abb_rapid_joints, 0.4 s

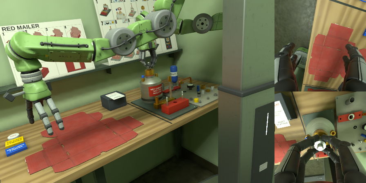R joints -48 13 65 29 129 136 -94, 423 186 222, 0 0 -100, 2 -100 0, 2, tips 19 -8 145, 18 10 145, -18 8 146, -18 -9 145. L joints 91 32 32 37 135 127 -112, 73 764 179, 0 0 -100, 92 40 0, 126, tips 18 74 147, 18 -74 147, -18 -74 147, -18 74 147. Torso joints 811. Base. Camera -633 701 458, 88 -35 -31, -41 -91 -12
T_ROB_R: MoveAbsJ [-48.0,12.6,64.6,29.5,129.4,135.6,-93.8], vmax, fine, tool0;
T_ROB_R: g_MoveTo 2.0;
T_ROB_R: Set_thumb [19.3,-8.4,145.3];
T_ROB_R: Set_index [18.4,9.6,145.1];
T_ROB_R: Set_middle [-18.4,8.5,146.1];
T_ROB_R: Set_ring [-18.4,-8.7,145.2];
T_ROB_L: MoveAbsJ [90.8,32.4,32.1,37.1,135.0,126.9,-112.5], vmax, fine, tool0;
T_ROB_L: g_MoveTo 126.1;
T_ROB_L: Set_thumb [18.4,74.0,146.6];
T_ROB_L: Set_index [18.4,-74.1,146.5];
T_ROB_L: Set_middle [-18.4,-74.1,146.5];
T_ROB_L: Set_ring [-18.4,74.1,146.5];
Set_torso [810.6];
Set_base [0.0,0.0,0.0];

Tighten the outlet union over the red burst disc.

T_ROB_R: MoveAbsJ [-48.1,14.4,56.2,39.7,124.2,142.3,-46.1], vmax, fine, tool0;
T_ROB_R: g_MoveTo 0.0;
T_ROB_R: Set_thumb [18.6,2.4,140.0];
T_ROB_R: Set_index [18.4,-5.4,138.1];
T_ROB_R: Set_middle [-18.4,-9.4,137.4];
T_ROB_R: Set_ring [-18.4,7.3,138.2];
T_ROB_L: MoveAbsJ [90.8,32.3,32.1,37.1,135.0,126.9,-112.5], vmax, fine, tool0;
Set_base [0.1,0.0,0.0];
